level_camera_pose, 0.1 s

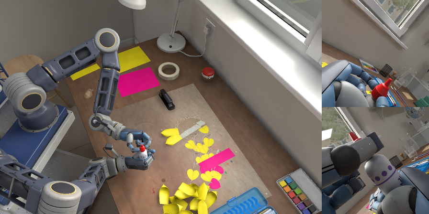R -29 935 512, 70 -3 71, 70 -16 -69, 0, tips 11 47 94, 17 31 64, 5 29 62, -8 24 57. L -63 875 477, 41 0 -91, -91 0 -41, 8, tips 15 -24 91, 15 -52 92, 6 -37 53, -8 -36 47. Camera 1794, 0 79 61, 100 0 0
R493734378570497571570484431000t500500500i500500500m500500500r500500500 L484719369541500409409500459008t500500500i500500500m500500500r500500500

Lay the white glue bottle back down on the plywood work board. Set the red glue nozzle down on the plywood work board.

R493734378570498571570484430000t503516490i500498494m500500494r500501497 L484717369541500409409500459000t500491496i503511494
